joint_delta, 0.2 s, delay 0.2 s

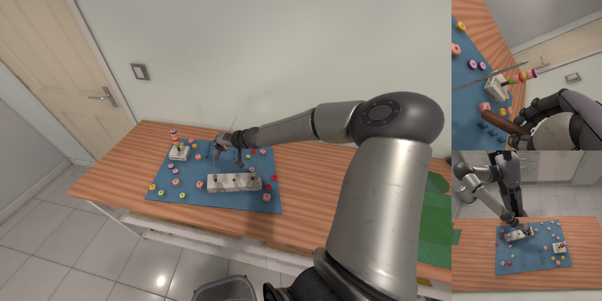R joints 140 30 17 106 -79 8 8, 575 -105 185, 39 3 -92, 58 77 27, 9, tips 13 29 105, 21 51 105, 5 51 105, -8 36 47. Torso joints 821. Base. Camera 130 -21 635, 68 -16 -72, -23 -97 0

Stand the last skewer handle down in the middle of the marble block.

R531383347596667727204491t502511497i499493497m500496499r500500500 B500500500
